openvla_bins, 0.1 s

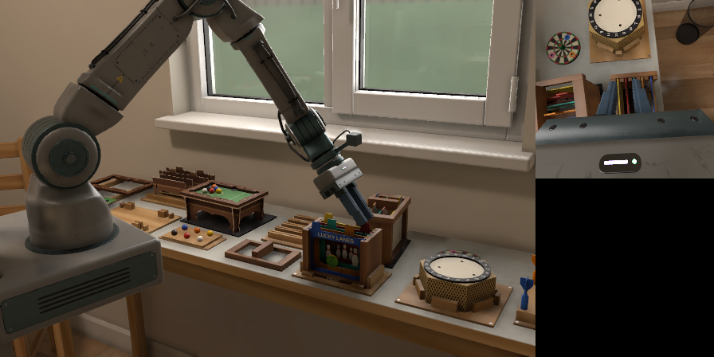R 199 80 1216, 54 84 -9, -55 27 -79, 22. Base. Camera 578, -3 -96 -29

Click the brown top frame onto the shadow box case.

113 123 135 128 128 128 60 128 128 128
